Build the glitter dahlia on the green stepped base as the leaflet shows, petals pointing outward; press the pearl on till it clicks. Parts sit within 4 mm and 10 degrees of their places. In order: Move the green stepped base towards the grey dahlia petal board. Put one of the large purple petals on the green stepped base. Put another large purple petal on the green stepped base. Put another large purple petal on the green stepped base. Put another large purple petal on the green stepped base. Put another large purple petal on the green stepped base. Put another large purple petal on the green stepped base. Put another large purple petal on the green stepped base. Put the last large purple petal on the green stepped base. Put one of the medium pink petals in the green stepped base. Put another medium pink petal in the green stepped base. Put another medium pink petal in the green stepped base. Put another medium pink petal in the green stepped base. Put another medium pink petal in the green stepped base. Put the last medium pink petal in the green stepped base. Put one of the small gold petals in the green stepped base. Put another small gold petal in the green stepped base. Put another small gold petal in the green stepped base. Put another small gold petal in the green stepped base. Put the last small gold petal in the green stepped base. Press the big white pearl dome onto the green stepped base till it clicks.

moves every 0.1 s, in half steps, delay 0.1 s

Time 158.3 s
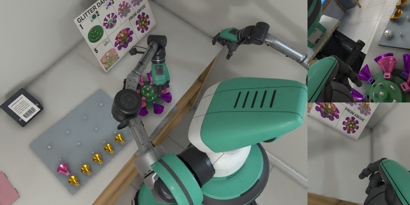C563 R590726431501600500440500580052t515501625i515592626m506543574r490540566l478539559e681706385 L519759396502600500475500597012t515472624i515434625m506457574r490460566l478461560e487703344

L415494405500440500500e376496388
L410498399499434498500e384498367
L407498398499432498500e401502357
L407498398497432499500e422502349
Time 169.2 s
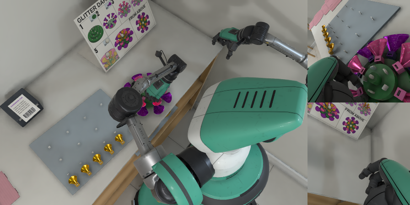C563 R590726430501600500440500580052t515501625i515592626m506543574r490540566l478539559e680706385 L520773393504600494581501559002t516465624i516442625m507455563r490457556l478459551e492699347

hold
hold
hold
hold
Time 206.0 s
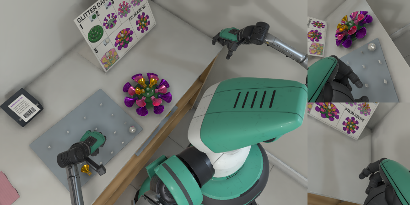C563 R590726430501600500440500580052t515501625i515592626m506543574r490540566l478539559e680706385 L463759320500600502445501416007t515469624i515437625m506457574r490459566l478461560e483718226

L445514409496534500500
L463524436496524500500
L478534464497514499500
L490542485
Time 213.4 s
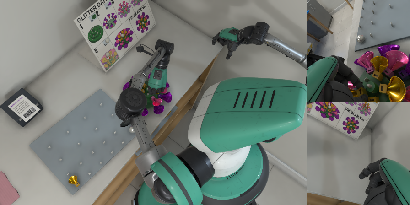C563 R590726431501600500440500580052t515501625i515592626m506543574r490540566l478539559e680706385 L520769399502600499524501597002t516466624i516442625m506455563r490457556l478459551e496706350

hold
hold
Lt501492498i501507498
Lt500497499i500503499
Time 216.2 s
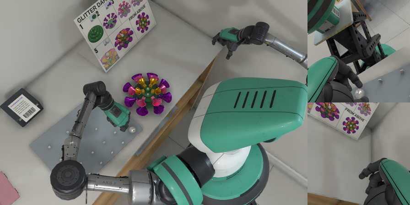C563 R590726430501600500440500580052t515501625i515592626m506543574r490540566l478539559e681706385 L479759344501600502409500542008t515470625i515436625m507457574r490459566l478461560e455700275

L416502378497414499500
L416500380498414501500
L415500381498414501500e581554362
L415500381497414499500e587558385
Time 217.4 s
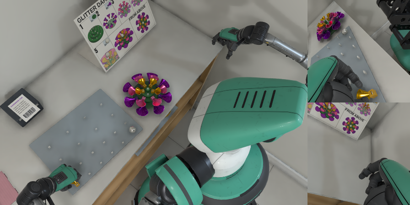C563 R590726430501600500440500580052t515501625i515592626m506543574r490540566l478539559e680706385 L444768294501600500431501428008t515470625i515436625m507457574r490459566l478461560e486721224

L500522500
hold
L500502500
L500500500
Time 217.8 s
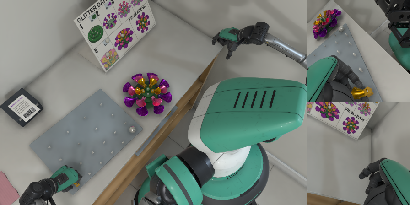C563 R590726430501600500440500580052t515501625i515592626m506543574r490540566l478539559e680706385 L444771294500600500431500428008t515470625i515436625m507457574r490459566l478461560e486721224

hold
Lt500502500i500498500
L504508503
L507516506t500502500
L509526505
L506530504
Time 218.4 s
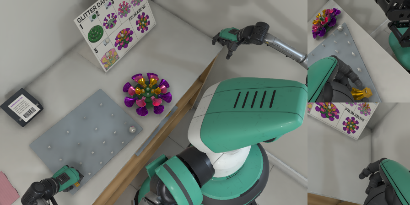C563 R590726430501600500440500580052t515501625i515592626m506543574r490540566l478539559e680706385 L445774295500600500431500428011t515472625i515435625m507457574r490459566l478461560e486721224

L504526503501502502500
L501518502
hold
hold
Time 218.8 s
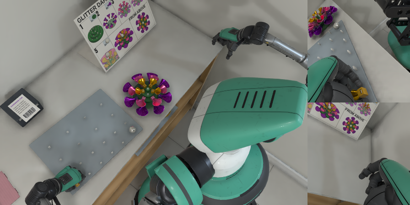C563 R590726430501600500440500580052t515501625i515592626m506543574r490540566l478539559e680706385 L445778296500600500430500428011t515472625i515435625m507457574r490459566l478461560e486720225

hold
Lt500494500i500503501
hold
Lt500494500i500505500
Lt500495500i501508500
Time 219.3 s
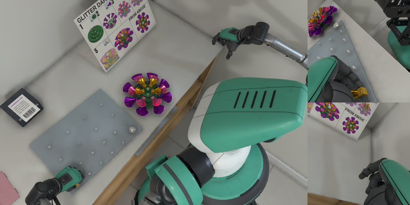C563 R590726430501600500440500580052t515501625i515592626m506543574r490540566l478539559e680706385 L445778296500600500430500428005t515467625i515437626m507457574r490459566l478461560e486720224

Lt500500499i501507500
Lt500501499i501507499
Lt500494499
Lt501489498i501508497m500500498r500500499l501499498
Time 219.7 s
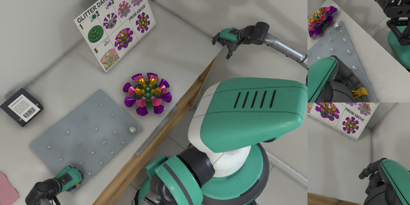C563 R590726431501600500440500580052t515501625i515592626m506543574r490540566l478539559e680706385 L445778296500600500430500428003t515468624i516442626m507457574r490459566l478461560e486720225

L499502498t501484496i502512496m500500497r500500497
Li502513495m500500497l501500497
L500494500m500500497r500500497l501500497
L500484500m500500497r500500497
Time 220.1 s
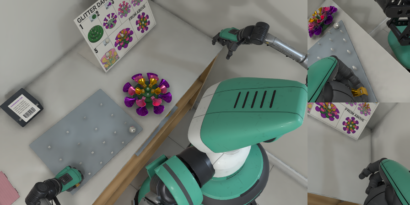C563 R590726430501600500440500580052t515501625i515592626m506543574r490540566l478539559e680706385 L445778296500600500430500428001t515466625i516442626m507457571r490460562l479461557e486720224

L500466500t502487496m500500497l500500498e504504498
L502448499m500500497r500500497l500500498e504504498
L503436505500498500500e500500500
L504432514499494498500m500500497r500499497l500499498e496498502
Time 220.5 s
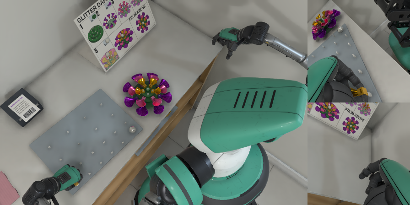C563 R590726430501600500440500580052t515501625i515592626m506543574r490540566l478539559e680706385 L446769296499600500431500428001t515466625i516442626m507456567r491460559l479460554e486721224

L509440538500482500500e494502505
L516456572500466500500m500500497r499499498l500499498
L528472606501448502500
L540488631501434502500
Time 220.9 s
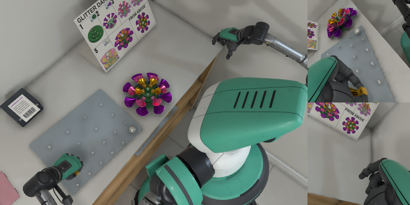C563 R590726430501600500440500580052t515501625i515592626m506543574r490540566l478539559e680706385 L449759309499600499449499414001t515466625i516442626m507456564r490459557l479459552e484720225

L549496641502428504500m500499499r500499499l500499499e475486517
L554498636504428503500
L553498625504430503500
L556500613504434503500
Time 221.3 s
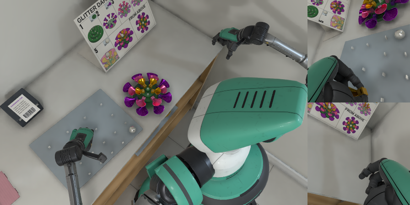C563 R590726430501600500440500580052t515501625i515592626m506543574r490540566l478539559e680706385 L459759336498600498497497400002t515466625i516442626m507455563r490458556l478458551e476715232

L558500608504438503500
L562500601502438504500
L562500599502436504500
L567500599502432504500
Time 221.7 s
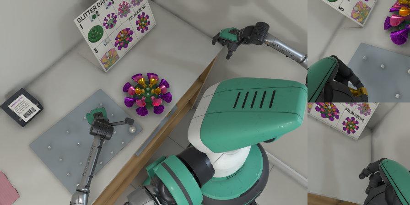C563 R590726430501600500440500580052t515501625i515592626m506543574r490540566l478539559e680706385 L471759357497600496541498409002t515466625i516442626m507455563r490458556l478458551e461707253

L576500599502428504500e451446705
L582500598500426504500
L589498595497422504500
L597500591496422502500
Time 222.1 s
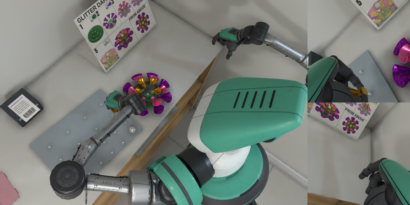C563 R590726430501600500440500580052t515501625i515592626m506543574r490540566l478539559e680706385 L487759377497600494581499442002t515466625i516442626m507455563r490458556l478458551e456698298

L601500583499422503500e585482703
L601502572499426503500e604466668
L589504557498436501500e608460628
L573506543498450501500e593468589
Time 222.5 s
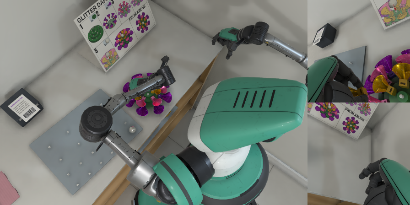C563 R590726431501600500440500580052t515501625i515592626m506543574r490540566l478539559e680706385 L508759392499600492599500490002t515466625i516442626m507455563r490458556l478458551e476693333

L545512525500468500500e562484552
L523514511500484500500e532496525
L505518502e511504510
L502518499e501504502
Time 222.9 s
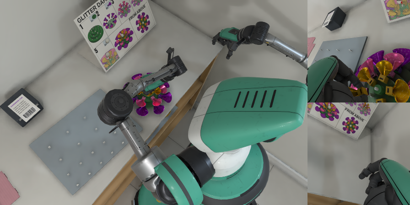C563 R590726430501600500440500580052t515501625i515592626m506543574r490540566l478539559e680706385 L514762395500600491600500505002t515466625i516442626m507455563r490458556l478458551e485691340

L500512500
L500508500
hold
hold
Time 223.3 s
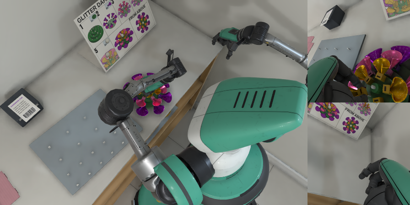C563 R590726431501600500440500580052t515501625i515592626m506543574r490540566l478539559e680706385 L514764395500600491600500505002t515466625i516442626m507455563r490458556l478458551e485692341

L500500500
hold
L502500499502500499500
L501500497509500500500
L503500496512500501500
L500500496509500500500
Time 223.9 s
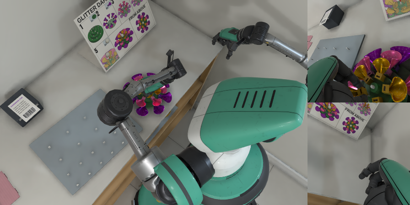C563 R590726431501600500440500580052t515501625i515592626m506543574r490540566l478539559e680706385 L514765395500600496600500505002t515466625i516442626m507455563r490458556l478458551e484691340

L501500497504500500500
L500504500
L500510500
L500514500
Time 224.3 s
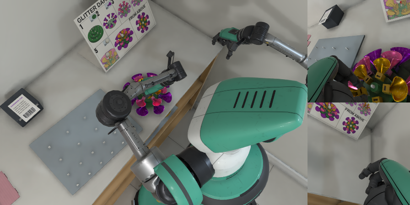C563 R590726431501600500440500580052t515501625i515592626m506543574r490540566l478539559e680706385 L514766395500600498600500505002t515466625i516442626m507455563r490458556l478458551e483692339

L500516500
L500516500
L500514500
hold
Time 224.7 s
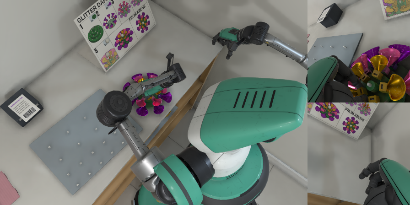C563 R590726430501600500440500580052t515501625i515592626m506543574r490540566l478539559e680706385 L514769395500600498600500505002t515466625i516442626m507455563r490458556l478458551e483694340

Lt503487496i502512496r500499500
hold
hold
Lt501491498i501508498
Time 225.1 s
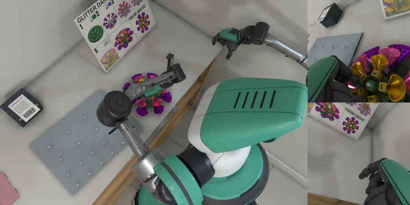C563 R590726430501600500440500580052t515501625i515592626m506543574r490540566l478539559e680706385 L514769395500600498600500505002t515466625i516442626m507455563r490457556l478458551e483694340

Lt500498500i500502500
Lt500501500i500499500
L499504498t500501500i500498500
Lt500502499i500498499
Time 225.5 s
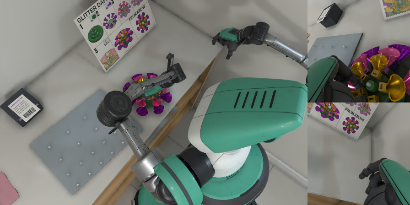C563 R590726430501600500440500580052t515501625i515592626m506543574r490540566l478539559e680706385 L514769395500600498600500505004t515467625i516441626m507455563r490457556l478458551e483694340

Lt500503500i500497500
Lt500504500i499495500m500500502r500501502l500501501
Lt500504500i499494500m500501505r500500504l501503503
Lm500501504r500501505l501502505
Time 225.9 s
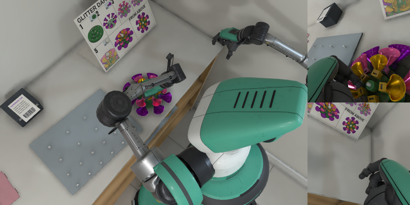C563 R590726430501600500440500580052t515501625i515592626m506543574r490540566l478539559e680706385 L514769395500600498600500505007t515469624i515438625m507456565r490458558l478460552e483694340

Lt500503500m499501507r500501503l500501503
L500500500i499496500r500503504l500500502
L502492499t499504500m500500505r500501504l500500502
L502482499t500501500i500497500r500501504l501500504
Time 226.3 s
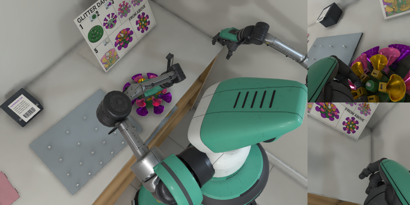C563 R590726430501600500440500580052t515501625i515592626m506543574r490540566l478539559e680706385 L514769395500600498600500505008t515469624i515436625m506457572r490460563l478461556e483694340

L499470498t500496499i500503499r500500502
L497460499t501490498i502509498m500500498r500499498l500500499
L497456499500506500500t501489497i502511497m500500497r500500497l500500497
L493458499500516500500t499504501i499497501m499500501r500500501l500500501e488470479
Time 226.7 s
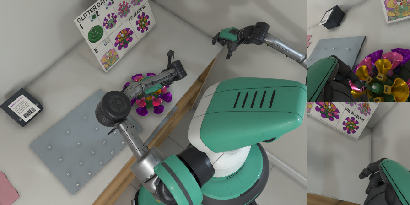C563 R590726430501600500440500580052t515501625i515592626m506543574r490540566l478539559e680706385 L514761395500600498600500504000t516462622i517443623m507457572r490459563l479461557e482690338

L482468495500534500500t499505502i498494502e474466464
L471478490500554500500t499508502i498492502
L464490480502576499500i500498501
L462496472502588499500
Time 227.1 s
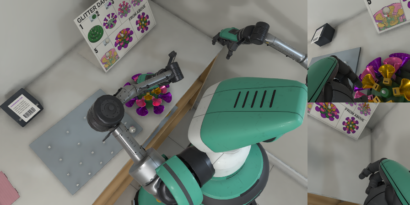C563 R590726431501600500440500580052t515501625i515592626m506543574r490540566l478539559e680706385 L509757393500600498595500468008t515469624i515436625m506457574r490460566l479461559e474685328

L462498463503592501500e425496379
L465500455503594501500e434506365
L471500448500594500500e441518353
L475500439500594500500e455532344
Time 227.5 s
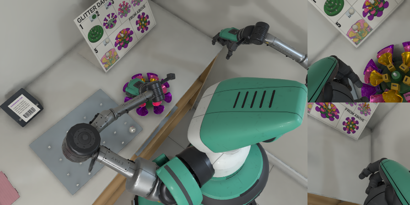C563 R590726430501600500440500580052t515501625i515592626m506543574r490540566l478539559e680707385 L502757384499600499554500416008t515470624i516436625m506457574r490460566l479461559e460686301

L479498432500592500500
L483500426499590498500
L487500426499584498500
L491500425501580497500
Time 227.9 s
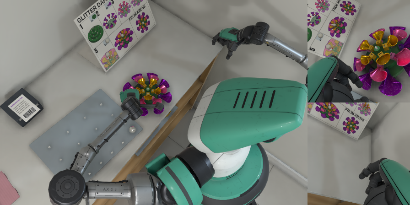C563 R590726430501600500440500580052t515501625i515592626m506543574r490540566l478539559e680706385 L498756370499600500493500400008t515470624i516436625m506457574r490460566l479461559e457695271

L494506427501574497500
L496512431499566498500
L497524448497548499500
L499534470497528499500
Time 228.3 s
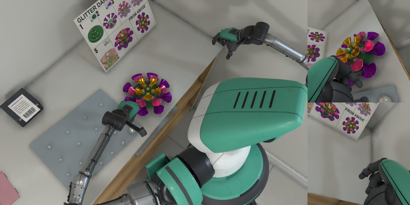C563 R590726430501600500440500580052t515501625i515592626m506543574r490540566l478539559e680706385 L497759356499600501450501414008t515470624i516436625m506457574r490460566l479461559e460704256

L500542487497512499500
L500542496
L499536498
L499524498
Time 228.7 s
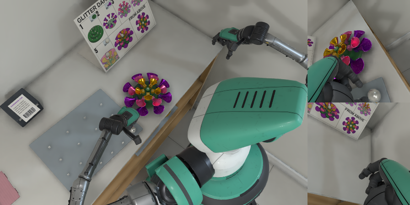C563 R590726431501600500440500580052t515501625i515592626m506543574r490540566l478539559e680706385 L497767355500600500445500417008t515470624i516436625m506457574r490460566l479461559e460706255

L502514499
hold
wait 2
L499502498t500504500i499496500
L501508497499500498500t500510500i499490500
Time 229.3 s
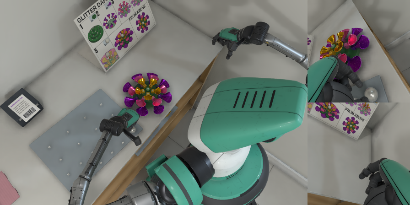C563 R590726430501600500440500580052t515501625i515592626m506543574r490540566l478539559e680706385 L497769355500600500445500416009t515470624i516436625m506457574r490460566l479461559e460706256

L502518499t500512500i499488500
L504526498
L502530499i500496500
L500530500
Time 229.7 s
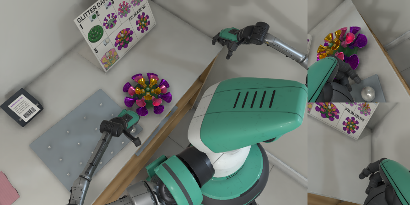C563 R590726430501600500440500580052t515501625i515592626m506543574r490540566l478539559e680706385 L498773354501600500445500416026t515482624i515424625m506457574r490460566l479461559e459707257

L500524500
L500516500
hold
L500502500
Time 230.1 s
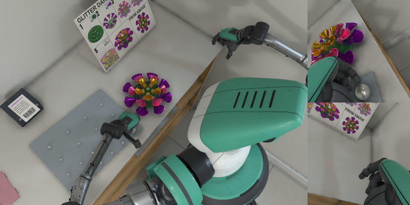C563 R590726430501600500440500580052t515501625i515592626m506543574r490540566l478539559e680706385 L498778354501600500445500416027t515483624i515424625m506457574r490460566l479461559e459708258

hold
hold
Lt500495500i500505500
hold
Lt500495500i500505500
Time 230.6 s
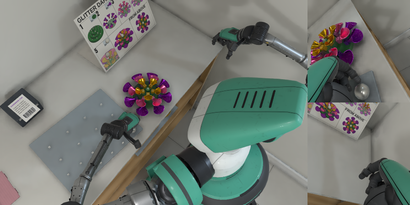C563 R590726430501600500440500580052t515501625i515592626m506543574r490540566l478539559e680706385 L498778354501600500445500416022t515479624i515427626m506457574r490460566l479461559e459708258

Lt500496500i500505500
Lt500497500i500506500
Lt500497500i500506500
Lt500497500i500506500
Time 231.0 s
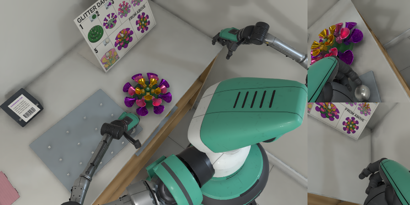C563 R590726430501600500440500580052t515501625i515592626m506543574r490540566l478539559e680706385 L498778354501600500445500416015t515475624i515433626m506457574r490460566l479461559e459708258

Lt500496500i500506500
Lt500499500i500503499
Lt501492498i501510497m500500499r500500499l500500499
Lt502483495i503518494m501500497r500500497l500500497
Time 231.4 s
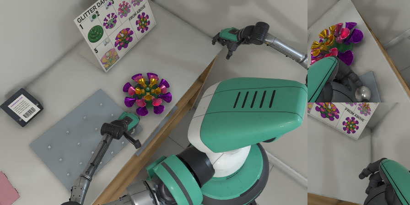C563 R590726430501600500440500580052t515501625i515592626m506543574r490540566l478539559e680706385 L498778354501600500445500416013t515475624i515436625m506457574r490460566l479461559e459708258

Lt502477493i503522492l501500497
L500492500m500500497r500500497
L500478500t502477493i504522492m500500497r500500497l501499498
L500456500m500500497l501500498
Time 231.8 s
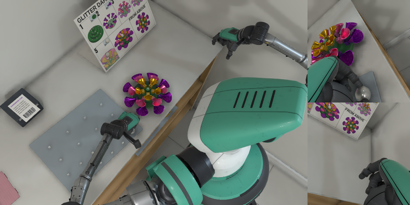C563 R590726430501600500440500580052t515501625i515592626m506543574r490540566l478539559e680706385 L498776354501600500445500416012t515473624i515437625m506457570r490460562l479461556e459707257

L502436499m500500497r500500497l500500498
L502422504m500500497l500500498
L504418509t503477493m500500497r500499497l500500498
L509428529
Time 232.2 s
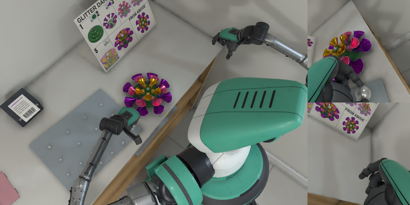C563 R590726430501600500440500580052t515501625i515592626m506543574r490540566l478539559e680706385 L498761355500600500445501416011t514473624i517437625m507457566r491460559l479460553e460705256

L520446557t504477493m500499498r499499498l500499498e478458570
L530468586e479442605
L537486611e483442632
L541496624501500502500m500499499r500498499l500499499
